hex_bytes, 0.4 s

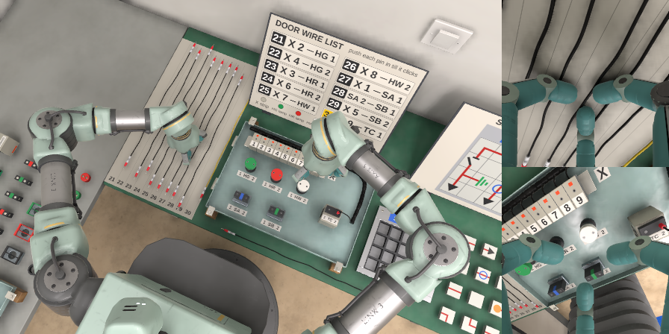R 158 1001 280, 0 100 0, 11 0 -99, 44, tips 0 -30 132, 26 15 132, -26 15 133. L -194 1197 396, 0 100 0, 85 0 52, 18, tips 0 17 132, 15 -9 132, -15 -8 132. Base. Camera 1196, 0 96 27, 100 0 0

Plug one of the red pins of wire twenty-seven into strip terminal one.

800800800800800800B05800800800800800800800800800800800800800800800F878007C080A7BC82180784382380A800800800
